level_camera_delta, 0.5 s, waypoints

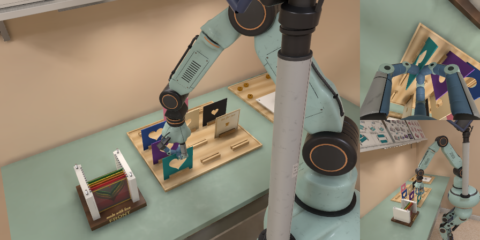R -36 769 768, -1 100 0, -49 -1 87, 0, tips 0 -10 132, 6 5 132, -6 4 132. Base. Camera 876, -2 62 78, 100 4 0

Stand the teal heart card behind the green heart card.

R492442496500500500499t500508495i491493492m509493491 B500500500
